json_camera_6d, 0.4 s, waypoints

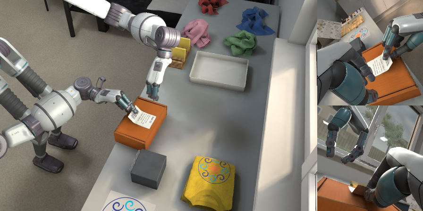R -115 26 1309, 73 64 24, 46 -20 -86, 0, tips 21 51 153, 25 66 155, 9 56 79. L -17 -58 1312, 0 66 75, 29 -72 63, 20, tips 21 -38 153, 30 -78 155, 6 -78 154. Base. Camera 1830, 0 -66 -75
{"right": {"position": [-0.115, 0.026, 1.309], "rotation": [0.506, -0.741, 0.443, 0.461, -0.202, -0.864], "gripper": 0.000, "thumb": [0.021, 0.051, 0.153], "index": [0.025, 0.066, 0.155], "middle": [0.009, 0.056, 0.079]}, "left": {"position": [-0.017, -0.058, 1.312], "rotation": [-0.958, -0.215, 0.191, 0.287, -0.721, 0.630], "gripper": 0.020, "thumb": [0.021, -0.038, 0.153], "index": [0.030, -0.078, 0.155], "middle": [0.006, -0.078, 0.154]}, "base": [0.000, 0.000, 0.000]}

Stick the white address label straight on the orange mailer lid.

{"right": {"position": [-0.115, 0.026, 1.309], "rotation": [0.515, -0.732, 0.447, 0.508, -0.160, -0.847], "gripper": 0.000, "thumb": [0.023, 0.061, 0.150], "index": [0.027, 0.054, 0.151], "middle": [0.009, 0.055, 0.079]}, "left": {"position": [-0.019, -0.055, 1.312], "rotation": [-0.959, -0.212, 0.189, 0.284, -0.722, 0.632], "gripper": 0.020, "thumb": [0.021, -0.039, 0.153], "index": [0.030, -0.078, 0.154], "middle": [0.006, -0.079, 0.155]}, "base": [0.000, 0.000, 0.000]}
